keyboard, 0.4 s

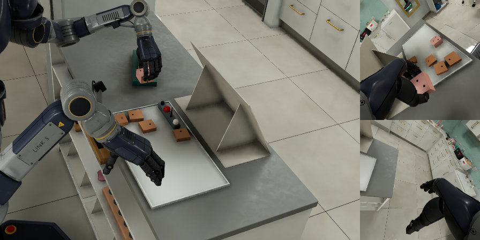R -35 790 779, 0 100 0, 100 0 0, 96, tips 15 -12 123, 21 106 124, 4 106 125, -13 107 122, -28 104 102. L -42 1003 1510, -1 100 1, -39 -1 92, 47, tips 15 -16 124, 21 -78 125, 4 -78 126, -13 -78 122, -27 -75 109. Base. Camera 1151, 6 63 78, 100 -9 0

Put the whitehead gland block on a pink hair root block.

L> a2 r11 w60 q16 x15
